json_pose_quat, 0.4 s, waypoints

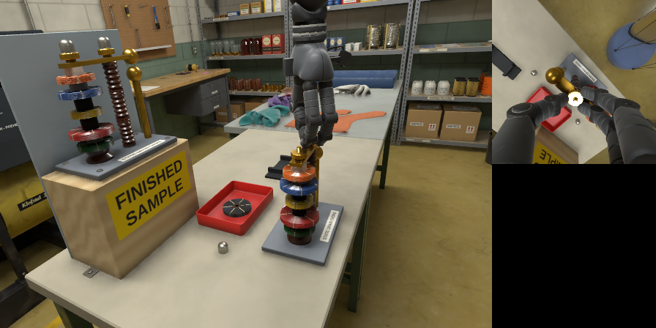R 496 -564 1098, 0 -1 -100, -32 95 -1, 17, tips 0 -21 176, 15 20 177, -15 18 178. Base. Camera 560 31 1306, 11 -91 -41, -99 -8 -8
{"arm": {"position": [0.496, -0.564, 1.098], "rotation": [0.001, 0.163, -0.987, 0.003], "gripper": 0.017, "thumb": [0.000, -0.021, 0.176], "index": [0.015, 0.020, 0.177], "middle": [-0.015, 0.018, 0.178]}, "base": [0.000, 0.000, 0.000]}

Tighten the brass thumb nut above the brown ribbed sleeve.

{"arm": {"position": [0.494, -0.564, 1.098], "rotation": [0.003, 0.015, -1.000, 0.002], "gripper": 0.002, "thumb": [0.000, 0.002, 0.166], "index": [0.015, 0.005, 0.172], "middle": [-0.015, 0.003, 0.172]}}
